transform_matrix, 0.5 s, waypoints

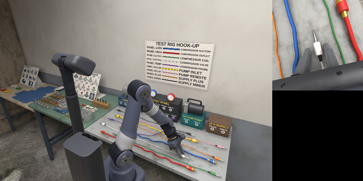R 345 -258 837, 0 -50 -87, -100 1 0, 29. Base. Camera -466 -441 1643, 77 49 -41, 52 -85 -3
matrix: -0.015 -1.000 -0.003 0.345 -0.868 0.015 -0.496 -0.258 0.496 -0.005 -0.868 0.837; gripper: 0.029
base: 0.000 0.000 0.000

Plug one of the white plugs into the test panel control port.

matrix: -0.015 -1.000 -0.003 0.345 -0.868 0.014 -0.496 -0.258 0.496 -0.005 -0.868 0.837; gripper: 0.000
